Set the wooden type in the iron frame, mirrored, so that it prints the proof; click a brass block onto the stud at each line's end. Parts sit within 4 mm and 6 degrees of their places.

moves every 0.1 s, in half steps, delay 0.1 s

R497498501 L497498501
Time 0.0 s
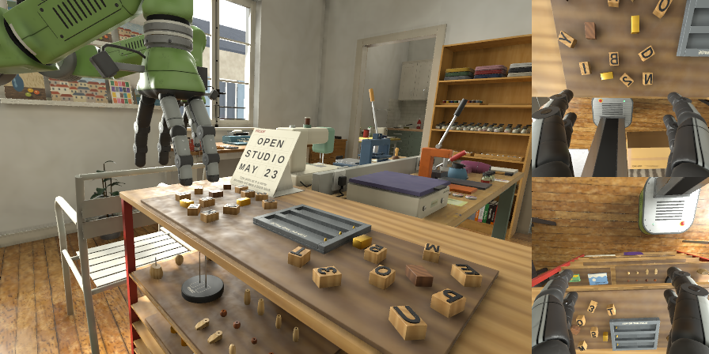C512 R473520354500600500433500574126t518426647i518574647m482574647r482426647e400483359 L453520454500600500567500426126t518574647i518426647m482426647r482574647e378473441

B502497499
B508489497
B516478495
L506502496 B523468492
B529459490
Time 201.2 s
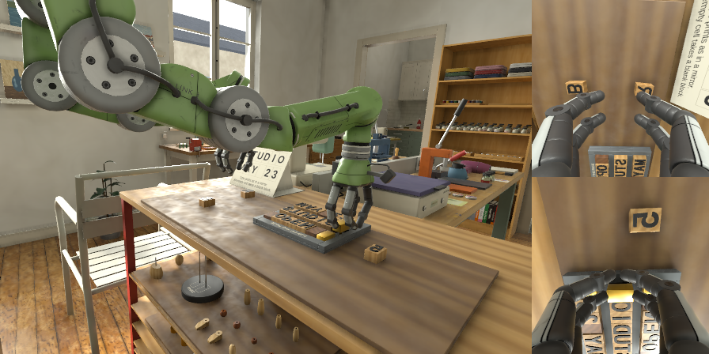C512 R554560412500600500427500432005t519487642i518508641m482525646r482474646e490504368 L481544487500600500573500569043t518529647i518470646m482471647r482529646e421503442

R498508499
R499508497
R499504497
hold
R498498499
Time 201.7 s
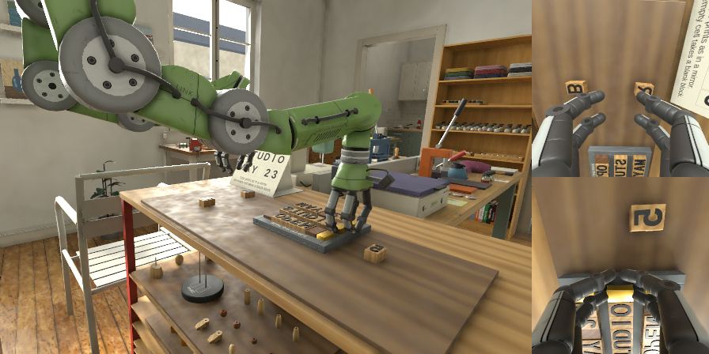C512 R554563412500600500427500432005t519487642i518508641m482525646r482474646e490505368 L481544487500600500573500569043t518529647i518470646m482471647r482529646e421503442

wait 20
Rt500499501i500501500m500482494r500518494
R498500499t500494502i500509502m500490497r500510497
Rt500487504i500518505m500500499r500501500
Rt500486503i500520504m500504500r500496500
R498498499i500514503m500504500
R498492499m500504500r500496500
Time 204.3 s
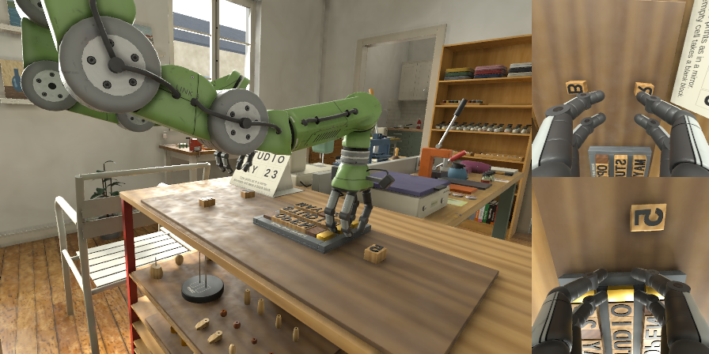C512 R554563412500600500427500432036t519473646i518525646m482528646r482472646e490505368 L481544487500600500573500569043t518529647i518470646m482471647r482529646e421503442

R498476499m500502500
R499464497r500499500
R499472497m500499500r500501500
hold
hold
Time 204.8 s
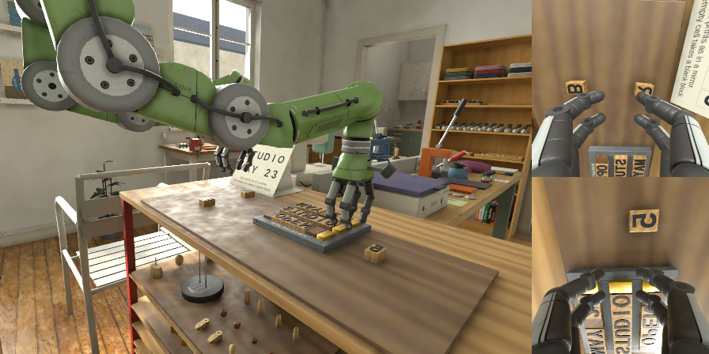C512 R554557412500600500427500432043t519471646i518529647m482530646r482470646e490503368 L481544487500600500573500569043t518529647i518470646m482471647r482529646e421503442

hold
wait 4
R498500499t500505500i500494500m500495500r500505500
R498500499499500497500t500511500i500489500m500489500r500511500
R498500499497500497500t500511500i500488500m500489500r500512500
R498500499495500496500m500492500r500508500
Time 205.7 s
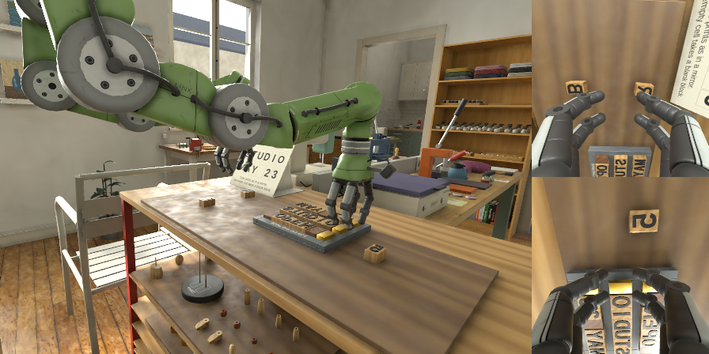C512 R554558412501600500427500432028t519479646i518522647m482523646r482477647e490503368 L481544487500600500573500569043t518529647i518470646m482471647r482529646e421503442

R498500499495500496500t500511497i500483494m500484495r500516495
R496498498495500496500t500501500i500498500m500499500r500501500
R496500498495500496500t500503499i500495499m500496499r500505499
R497502501495500496500t500515493i500479490m500479490r500521490
Rt500499501i500502501m500501501r500499501
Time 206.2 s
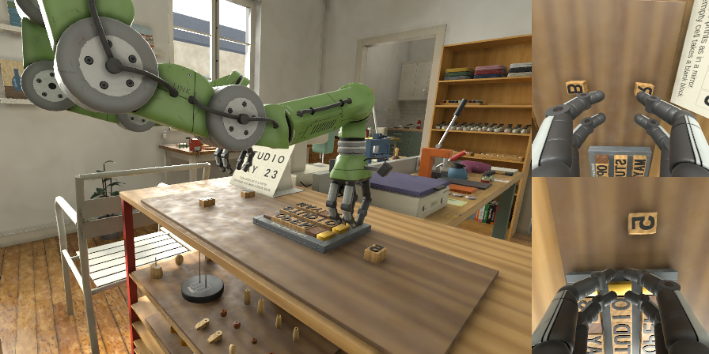C512 R554558412505600495427500432007t519488645i518510645m482512645r482489645e489503369 L481544487500600500573500569043t518529647i518470646m482471647r482529646e421503442

R498500499498500499500t500503500i500495499m500495499r500505499
Rt500494503i500509504m500507504r500492504
Rt500496502
hold
hold
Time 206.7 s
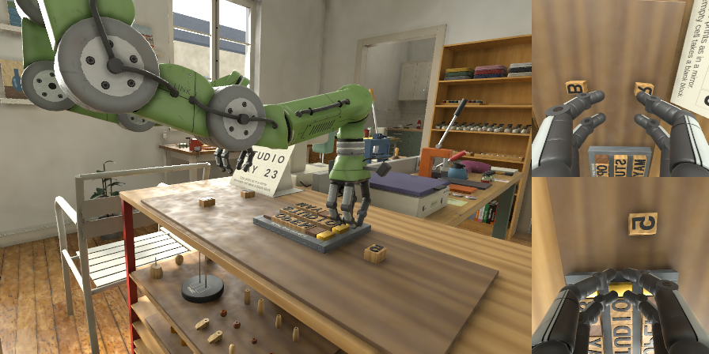C512 R554559412505600494427500432009t519487646i518512646m482512646r482488646e488503370 L481544487500600500573500569043t518529647i518470646m482471647r482529646e421503442

R498504499r500499500
R498512499m500501500
R498516499
R499518497
R497526497
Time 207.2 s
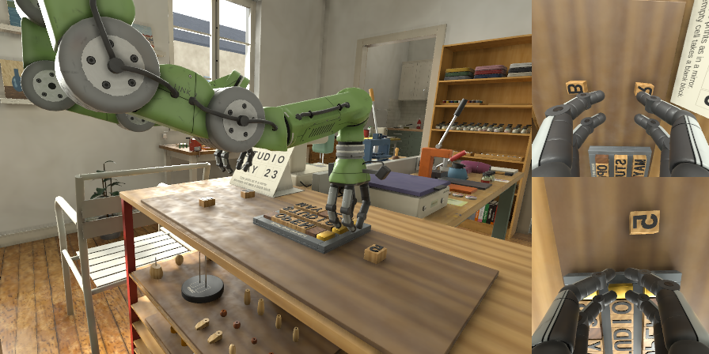C512 R554560412506600494427500432011t519486647i518513647m482514646r482487646e488504370 L480544487500600500573500569043t518529647i518470646m482471647r482529646e421503442

R495534496498500499500
R496538494
R495542496r500498502
R494544495
R494540493m500498503
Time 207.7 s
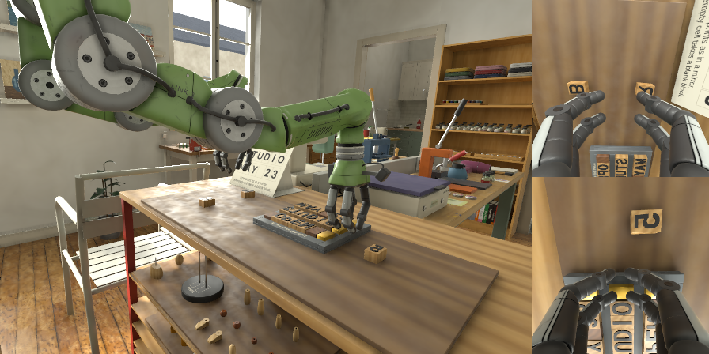C512 R554561412506600496427502432011t519486647i518513647m482516645r482487645e489505370 L480544486500600500573500569043t518529647i518470646m482471647r482529646e421503443

R495528496r500497503
R495514496m500498503
R497502497m500498503r500497503
R499492497
R498490499
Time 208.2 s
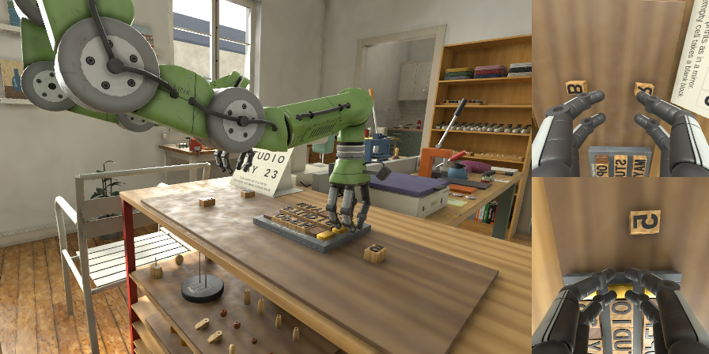C512 R554560412505600495427500432011t519486647i518513647m482514647r482486647e489504370 L481544487500600500573500569043t518529647i518470646m482471647r482529646e421503443

Rr500499500
Rm500500499r500501499
hold
Rm500501499r500501499
Rm500501499
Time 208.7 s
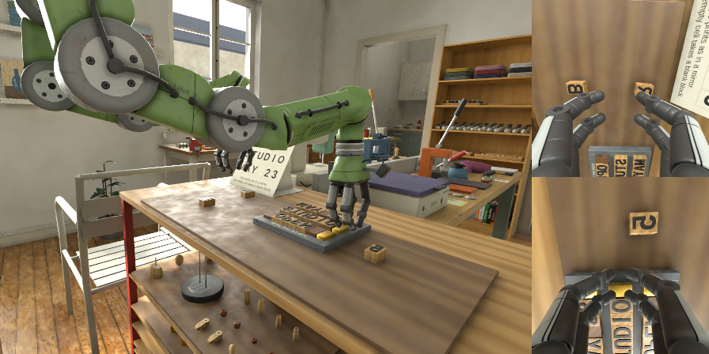C512 R554559412506600494427500432011t519486647i518513647m482513647r482485647e488504370 L480544487500600500573500569043t518529647i518470646m482471647r482529646e421503442

R499490497t500495500i500505500m500505499r500496499
R499472497t500490500i500511500m500511500r500490500
R500450487t500485500i500515500m500515500r500485500
R501430470502500501500t500485500i500516500m500516500r500484500
R504434443
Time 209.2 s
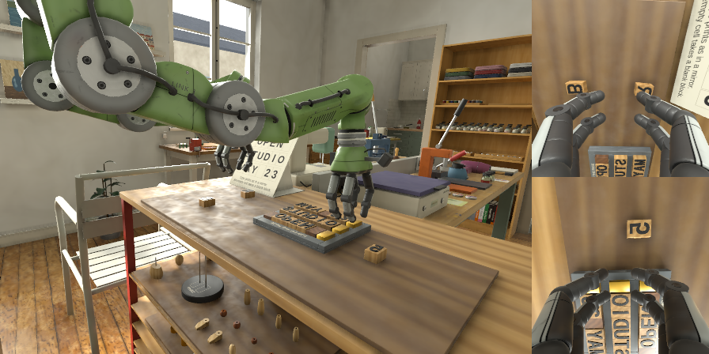C512 R554552410506600494427500432036t519473647i518525647m482525647r482475647e488502369 L481544487500600500573500569043t518529647i518470646m482471647r482529646e421503442

R510458412503500503500
R513482391502500505500r500498500
R513494385502500505500
R513500385503500503500
R513502385503500503500
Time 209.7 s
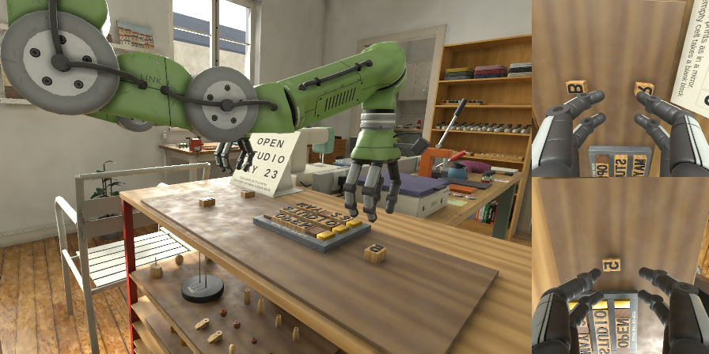C512 R558544385503600498427501431052t519466647i518534647m482534647r482467647e486499358 L481544487500600500573500569043t518529647i518470646m482471647r482529646e421503442

R512500389503500503500
R510500397503500503500e503490464
R507500413501500503500e504488471
R505500436
R501500463
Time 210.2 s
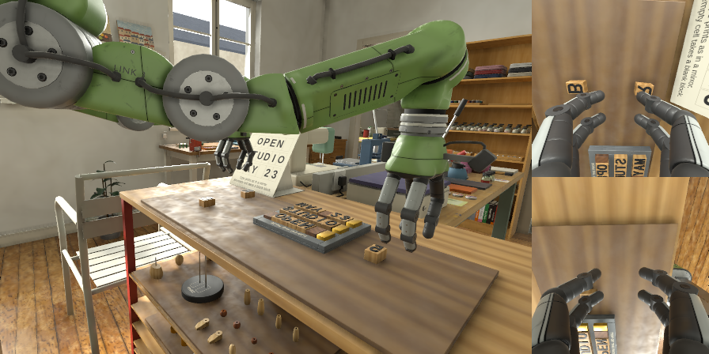C512 R561544358500600501427501431052t519466647i518534647m482534647r482466647e486498347 L481544487500600500573500569043t518529647i518470646m482471647r482529646e421502442

R500498487
R499498497500500500500
hold
hold
R499504517t500506500i500494500m500495500r500506500
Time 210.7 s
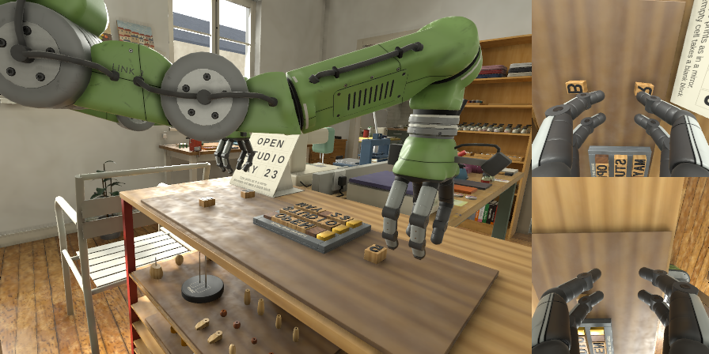C512 R562544354500600501427501431052t519466647i518534647m482534647r482466647e486498345 L481544487500600500573500569043t518529647i518470646m482471647r482529646e421502442

R499514539498500499500t500511500i500489500m500489500r500511500
R501524564t500512500i500488500m500488500r500512500
R503532585497500497500t500513500i500487500m500488500r500512500
R503540598497500497500t500503500i500495500m500495500r500505500
R502540606497500497500t500512496i500483494m500483494r500517494
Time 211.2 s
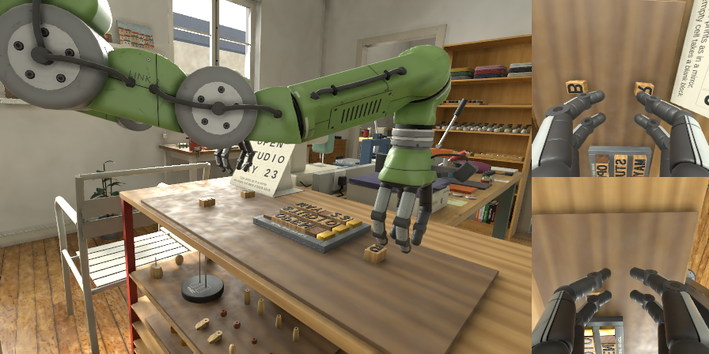C512 R562551370501600499427500431022t519482647i518520647m482520647r482480647e488500350 L481544487500600500573500569043t518529647i518470646m482471647r482529646e421502442

R503534609498500495500t500503500i500497500m500498500r500502500
R504526612t500501500i500499500m500499500r500501500
R505512614500500496500t500512495i500482493m500483493r500518493
R505502614497500497500t500500501i500500501m500501501r500500501
R504498610497500497500t500504499i500493498m500494498r500506498
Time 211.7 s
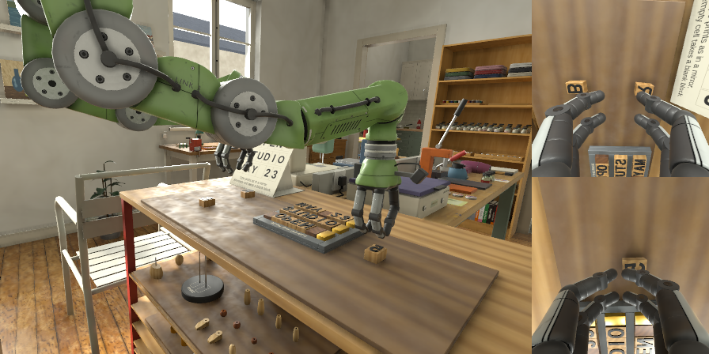C512 R564558400504600496427500431000t519492644i518505643m482507643r482494643e493502364 L481544487500600500573500569043t518529647i518470646m482471647r482529646e421502442

R504498601500500496500t500494502i500508503m500507503r500492503
R502500578
R501502551501500498500t500496502m500505503
R500500524501500498500
hold
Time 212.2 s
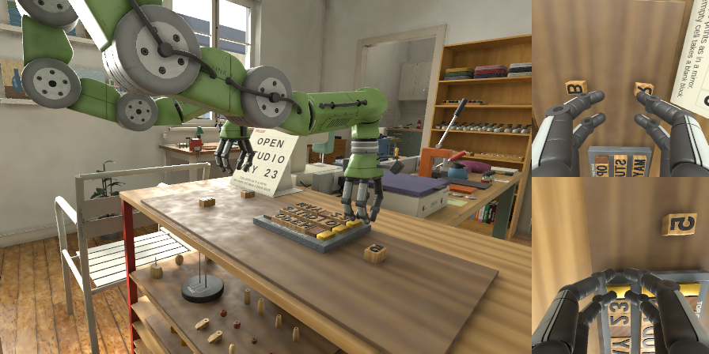C512 R565559422505600494427499431011t519486646i518513646m482514646r482486646e499495378 L481544487500600500573500569043t518529647i518470646m482471647r482529646e421502442

hold
hold
hold
hold
R498504499
R498512499
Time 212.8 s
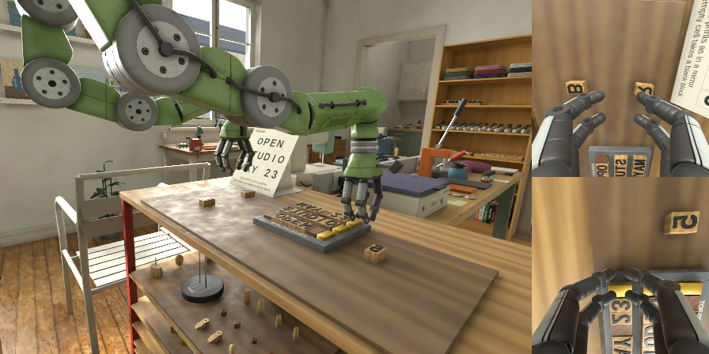C512 R565559422506600494427500431011t519486647i518513646m482514647r482486646e499495379 L481544487500600500573500569043t518529647i518470646m482471647r482529646e421502442

R498516499
R496518498
R495526496
R495534496
R495540496
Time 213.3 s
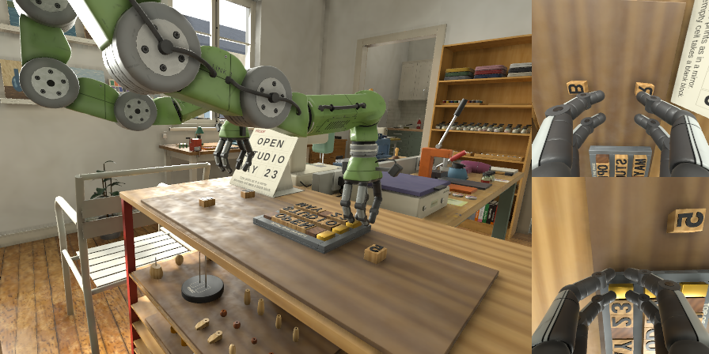C512 R565561422506600495427501431011t519486647i518513646m482514646r482486646e500495379 L480544487500600500573500569043t518529647i518470646m482471647r482529646e421502442

R494544493r500500502
R494544495
R494542495
R494530495m500497503
R495516496
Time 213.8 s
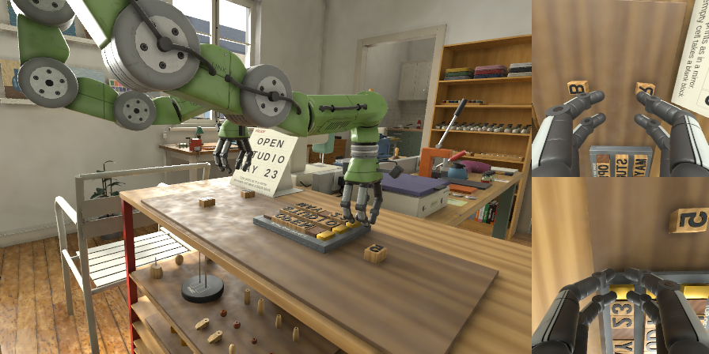C512 R565561422506600497427502431012t519486647i518513646m482516645r482487645e500495379 L480544486500600500573500569043t518529647i518470646m482471647r482529646e421502443

R495504497r500499503
R496494498
R496492498m500498501
Rr500498500
Rm500500499
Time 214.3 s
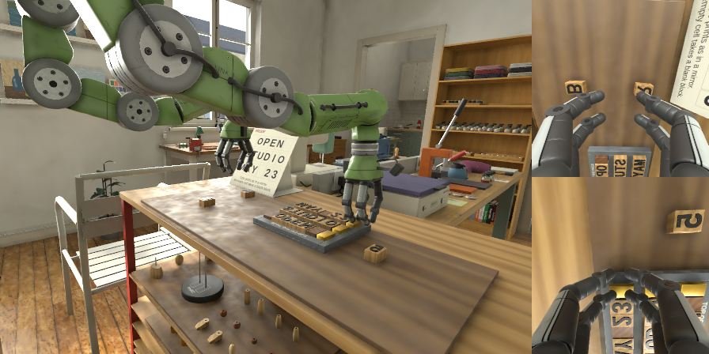C512 R565560422505600494427500431012t519486647i518513646m482513648r482486648e500495379 L481544487500600500573500569043t518529647i518470646m482471647r482529646e421502443

Rm500501499r500500499
hold
Rr500501499
R499490497t500496499i500505500m500505499r500496499
R499472497t500490500i500511501m500511500r500490500
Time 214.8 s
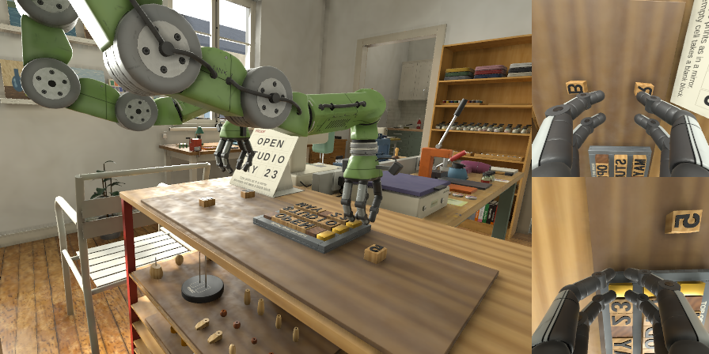C512 R565560422506600494427500431012t519486647i518513646m482514647r482486647e499495379 L481544487500600500573500569043t518529647i518470646m482471647r482529646e421502442

R497450488t500485500i500516501m500515500r500485500
R495428472t500483500i500518500m500517500r500482500
R494432447t500488500m500513500r500486500
R495456416501500503500
R494482394502500505500m500504500
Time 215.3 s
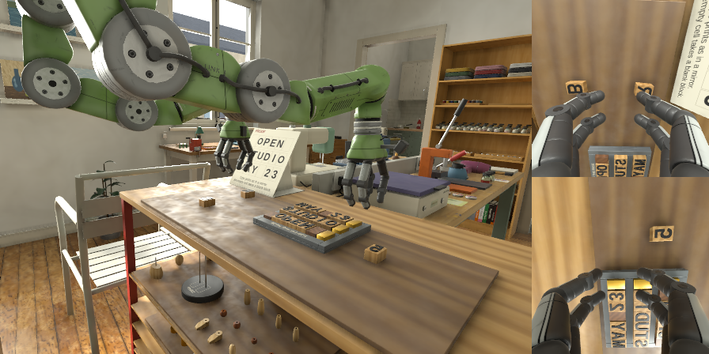C512 R564546416506600495427501431051t519466647i518533647m482532647r482467647e497493375 L481544487500600500573500569043t518529647i518470646m482471647r482529646e421502442

R493494387502500505500t500499500i500502500
R493500387503500503500i500501500
R492500388503500503500
R492500388
R492500388500500504500
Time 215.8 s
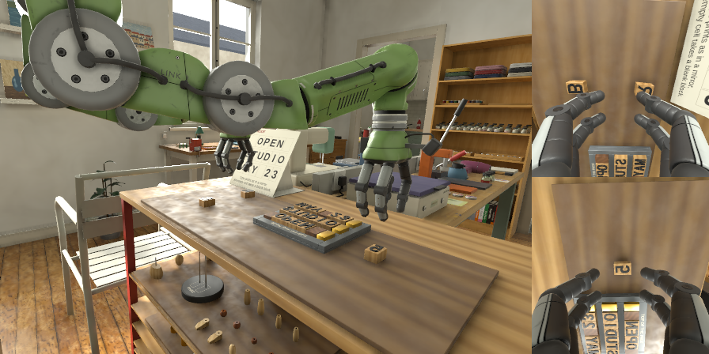C512 R563544387504600498427501431056t519464647i518536647m482536647r482464647e491497358 L481544487500600500573500569043t518529647i518470646m482471647r482529646e421502442

R491502390502500505500
R493502396
R494500413501500503500
R495500438
R494500464
